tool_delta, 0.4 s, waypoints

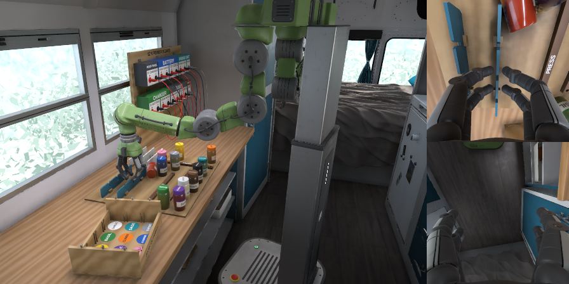R 478 464 1740, 0 100 0, -86 0 50, 126, tips 18 -74 147, 18 74 147, -18 74 147, -18 -74 147. L -322 571 1087, 0 100 0, 96 0 -27, 13, tips 18 14 147, 18 -14 147, -18 -15 146, -18 15 146. Base. Camera 634, 0 37 93, 100 0 0

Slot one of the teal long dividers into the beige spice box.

R500500500r500500500 L500499516500500501487t500490500i500509500m500508500r500492500 B500500500
